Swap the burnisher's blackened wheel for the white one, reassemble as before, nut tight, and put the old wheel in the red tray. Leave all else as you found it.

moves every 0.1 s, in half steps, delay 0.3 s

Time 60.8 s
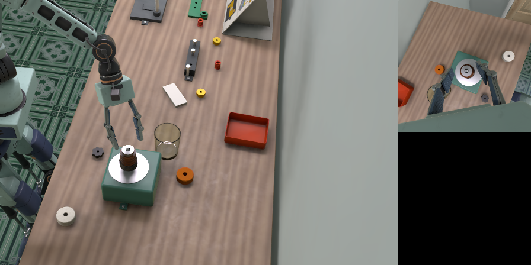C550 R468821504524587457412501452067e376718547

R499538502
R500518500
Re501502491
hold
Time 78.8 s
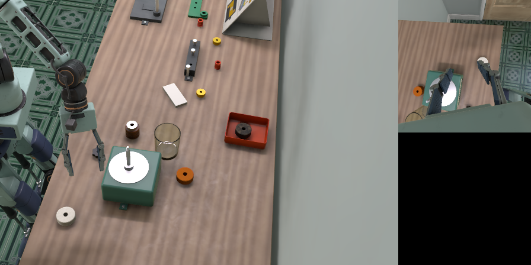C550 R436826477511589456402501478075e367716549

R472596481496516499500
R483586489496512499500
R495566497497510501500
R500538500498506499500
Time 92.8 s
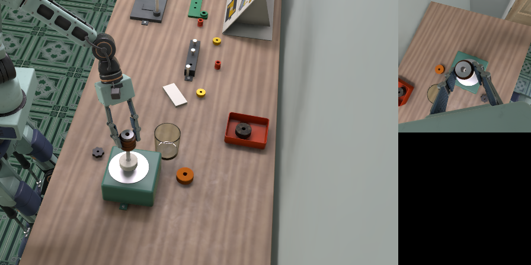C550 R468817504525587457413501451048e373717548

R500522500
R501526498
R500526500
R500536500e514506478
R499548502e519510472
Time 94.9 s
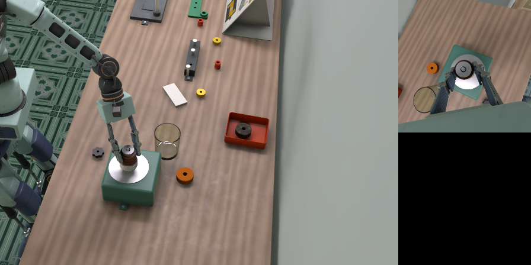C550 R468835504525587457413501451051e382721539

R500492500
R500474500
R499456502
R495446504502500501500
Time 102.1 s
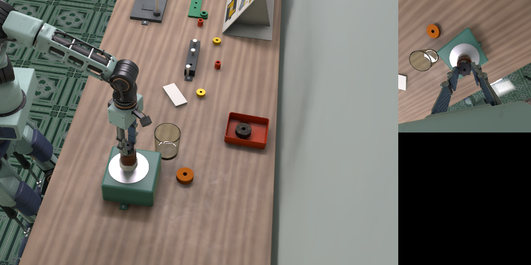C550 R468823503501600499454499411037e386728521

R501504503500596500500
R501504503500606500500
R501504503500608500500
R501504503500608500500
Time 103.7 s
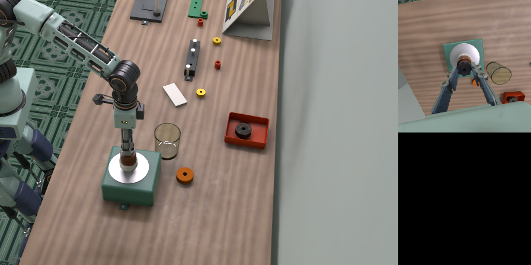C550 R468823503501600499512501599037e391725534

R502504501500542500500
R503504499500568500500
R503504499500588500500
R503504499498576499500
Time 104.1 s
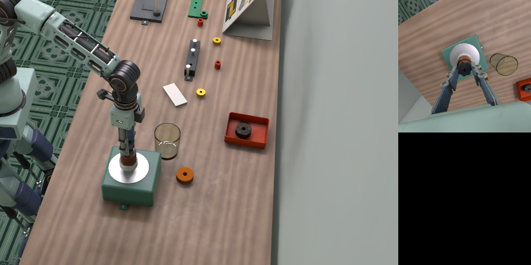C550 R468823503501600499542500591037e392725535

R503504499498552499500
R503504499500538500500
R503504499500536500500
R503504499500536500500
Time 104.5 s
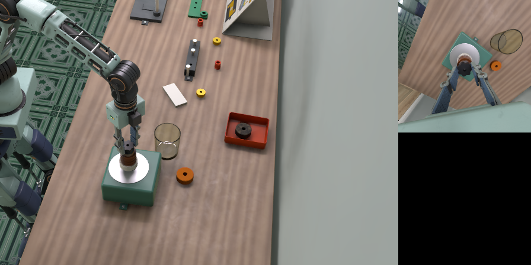C550 R468823503501600499578499563037e392725538

R503504499500542500500
R501504498500568500500
R501504498500588500500
R501504498500576500500
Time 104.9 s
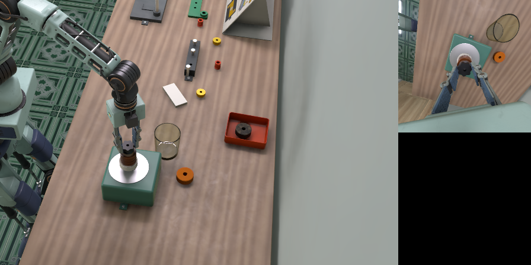C550 R468823503501600499592499538037e393725539

R501504498500552500500
R500504500500540500500
R500504500500536500500
R500502500500536500500
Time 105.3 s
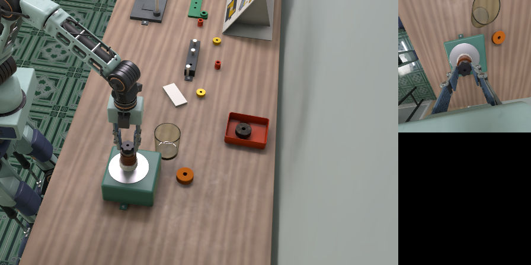C550 R468823503501600500599499486037e394725541

R500502500500542500500e501500498
R500502500500566500500
R500502500500592500500
R500502500500604500500
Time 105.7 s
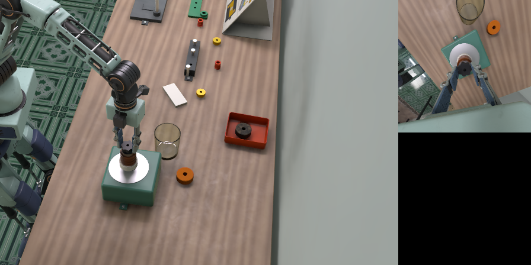C550 R468823503501600499588499452037e394725541

R500502500500608500500
R500502500500606500500
R500502500500602500500
R500502500500590500500
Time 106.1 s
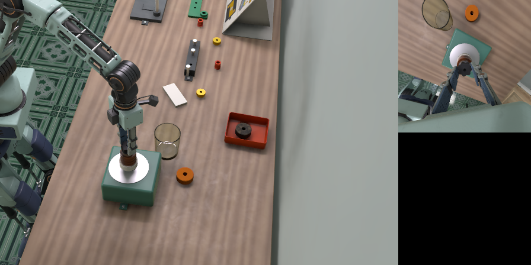C550 R468823503501600499529499404037e395725544

R500502500500570500500
R500502500500538500500
R500502500500512500500
hold
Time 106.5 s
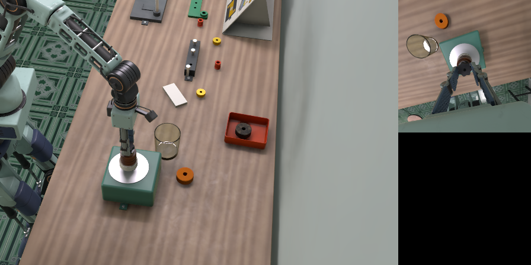C550 R468823503501600499469500405037e397725546

hold
R500502500500472500510
R500502500500442500500
R500502500500416500500
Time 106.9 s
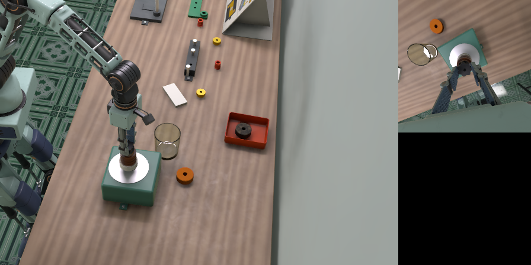C550 R468823503501600499467500405037e397725547

R500500500500402500500e490500482
R500500500500392500500
R501498498500392500500
R502498501500392500500
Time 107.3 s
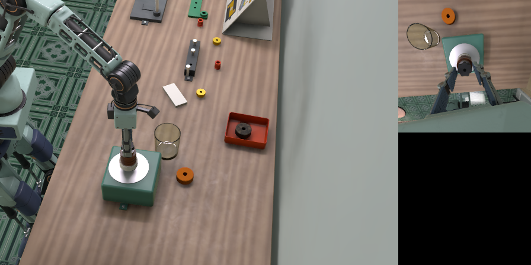C550 R468824503501600499534499406048e396725544

R500500500500392500500
R500500500500394500500
R500500500500392500500
R500500500500392500500
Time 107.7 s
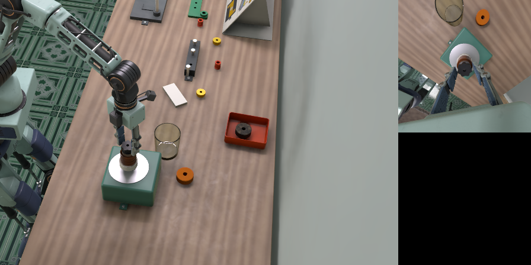C550 R468824503501600499592498461048e394725542

R500500500500392500500
R500500500500392500500
R500500500499392502500
R500500500499394502500
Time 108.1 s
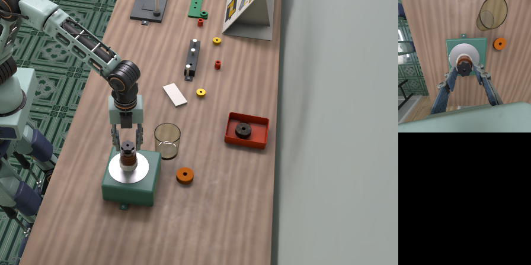C550 R469824503502600499591499541048e393725539

R500500500500392500500
R500500500500392500500e492502480
R498500499500392500500
R501500498502392501500
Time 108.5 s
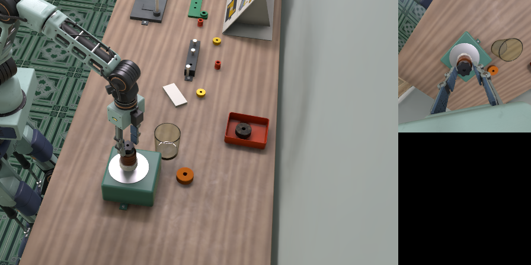C550 R469824503501600499543500590048e392725537

R500500500500394500500
R500500500500392500500
R500498500500392500500
R500500500500392500500
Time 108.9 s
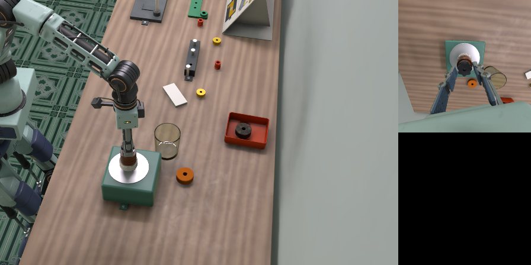C550 R469824503501600499463501593048e390725533

R500500500500394500500
R500500500500392500500
R502500501500390500500
R500500500500392500500
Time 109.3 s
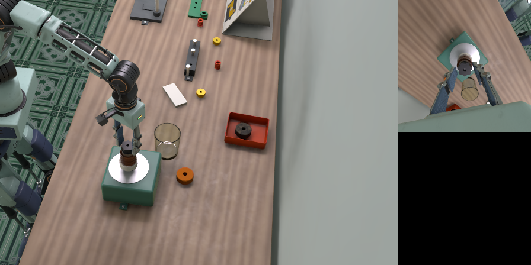C550 R468824503501600499407501537048e389726530

R500500500500394500500e489506476
R500500500500392500500
R501500498500394500500
R500500500500410500500
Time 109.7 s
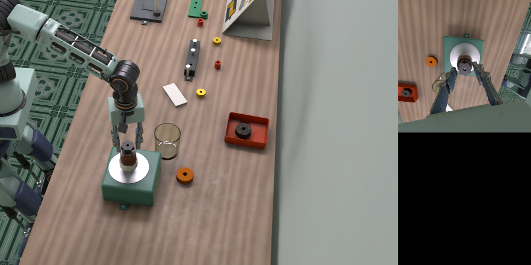C550 R469824503501600499410501457048e387727525

R500500500500438500460
R500500500500490500460
R500500500500542500460
R500500500500580500463
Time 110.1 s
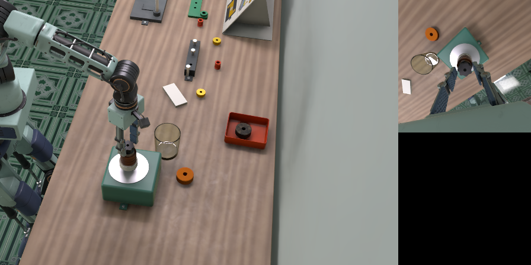C550 R468824503501600499455500410041e386728521

R500500500500600500500
R502500501498606499500
R502500501498608499500
R502500501500608500500
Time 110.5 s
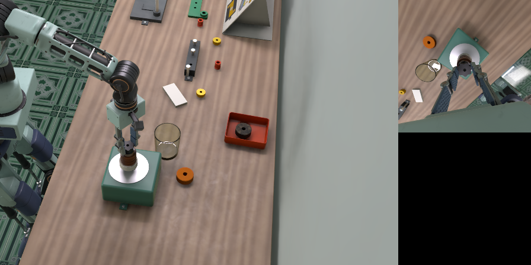C550 R468824503501600499417500445037e387727525

R502500501500608500500
R502500501500608500500
R502500501500608500500
R502500501498608499500e502496511
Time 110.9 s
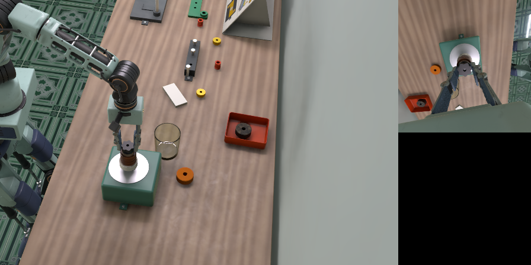C550 R468824503501600499403501523036e389726529

R502500501498606499500
R502500501501606498500
R502500501501606498500
R502500501498606499500
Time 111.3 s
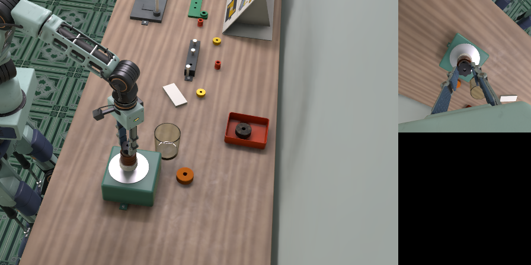C550 R468824503501600499459501591036e390725532

R502500501498602499500
R503500499500578500500
R503500499500552500500
R503500499498536499500
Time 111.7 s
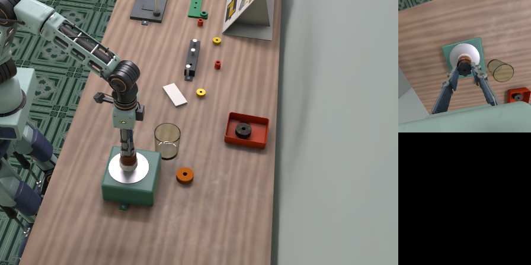C550 R468824503501600499527500596036e391725535

R503500499498534499500
R503500499498536499500
R503500499498542499500
R503500499498566499500
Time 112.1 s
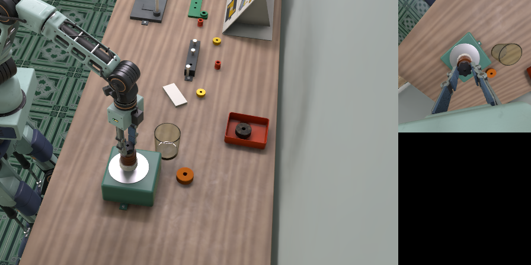C550 R468824503501600500558500582036e392725537

R503500499498592499500
R503500499500604500500
R503500499500606500500
R503500499498606499500
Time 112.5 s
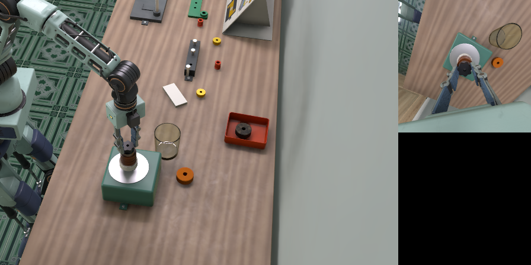C550 R468824503501600500594499534036e393725539

R501500498498606499500e503500507
R501500498500610500500
R501500498500608500500
R500500500500606500500
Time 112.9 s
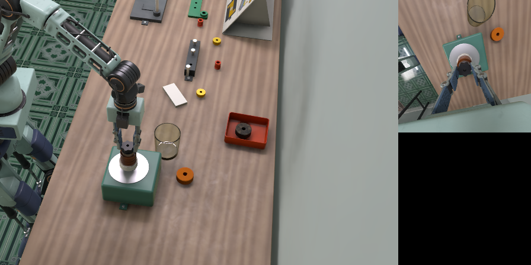C550 R468824503501600499594498465036e394725541

R500500500500608500500
R500500500500608500500
R500500500500604500500
R500500500500590500500
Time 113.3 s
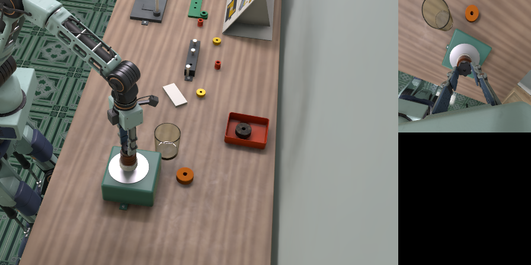C550 R468824503502600500538499407036e395725544

R500500500500570500500
R500500500500538500500
R500500500500512500500
hold
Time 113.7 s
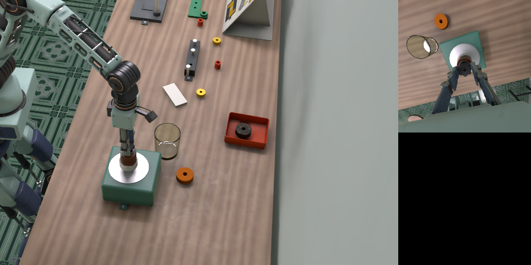C550 R468824503502600499469500405036e397725546

hold
R500500500500472500511
R500500500500442500500
R500500500499418502500
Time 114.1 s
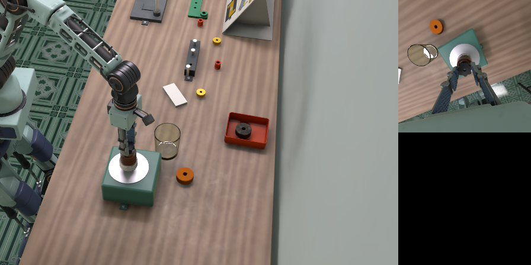C550 R468824503502600499466500406036e397725547

R500500500499400502500
R500500500500394500500
R500500500500392500500
R500500500500394500500e490500482
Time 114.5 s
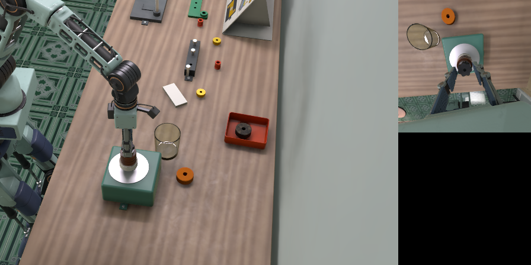C550 R469824503501600499534499406048e396725545

R500500500502392501500
R498500499502392501500
R500500500500392500500
R502500501500392500500
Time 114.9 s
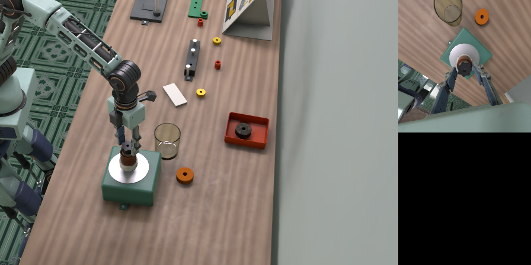C550 R469824503501600499587499451048e394725541

R500500500500392500500
R498500499500394500500
R500500500500394500500
R500500500500392500500
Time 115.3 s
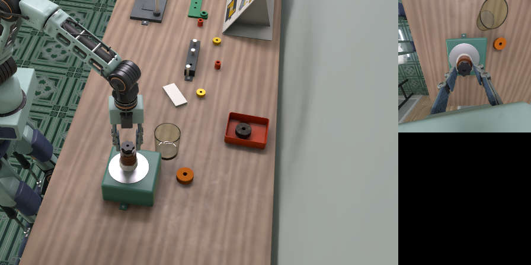C550 R469824503501600499595499531048e393725539

R500500500500392500500
R500500500500392500500
R500500500499390502500
R500502500499394502500e494502480
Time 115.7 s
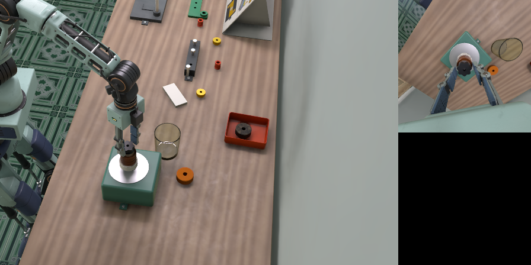C550 R469824503502600499533500594048e392725537

R500502500502392501500
R498500499502392501500
R500498500500392500500
R502500501500392500500
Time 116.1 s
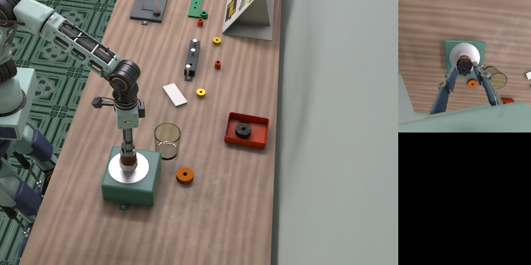C550 R468824503501600499463501593048e390725532

R500500500500392500500
R500500500500390500500
R500500500500392500500
R500500500500392500500
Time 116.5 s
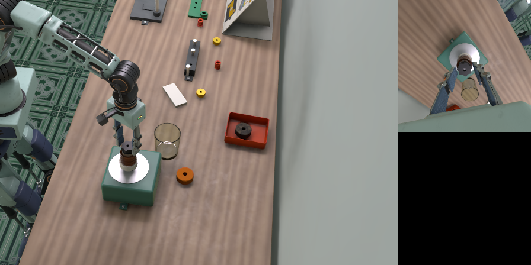C550 R469824503501600499407501537048e389726529

R501500498500392500500
R500500500500392500500e491508473
R500500500500396500500
R498500499500410500500
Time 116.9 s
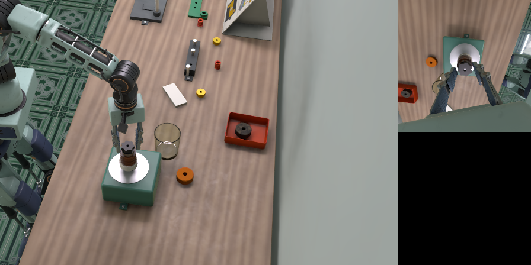C550 R469824503501600499415500448048e388727526

R500500500500434500460
R500502500500490500460
R500500500500544500460
R500500500500580500460
